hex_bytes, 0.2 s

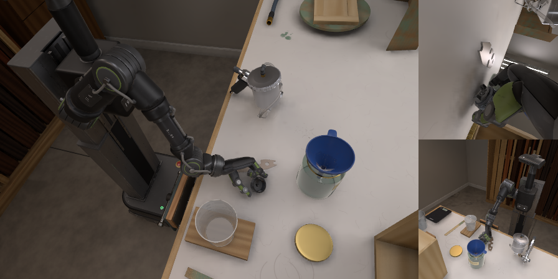R 56 755 332, 60 53 -60, 71 0 71, 42, tips 16 11 113, 17 88 112, 6 50 70, -12 46 63, -26 44 58. Camera 1678, -10 83 55, 99 12 0

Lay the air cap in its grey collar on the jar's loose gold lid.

8008008008008008008A67FE8258008047CA806800800800800800800800800800
